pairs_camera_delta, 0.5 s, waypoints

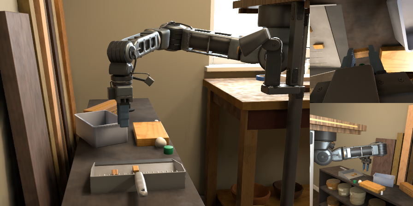R -102 61 1141, 1 98 21, -26 -20 94, 33. Camera 422, 0 -98 -22

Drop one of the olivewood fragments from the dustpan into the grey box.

position x=-95 y=-31 z=+141 rotation rx=+0.0 ry=-7.1 rz=-1.2 grip=-33
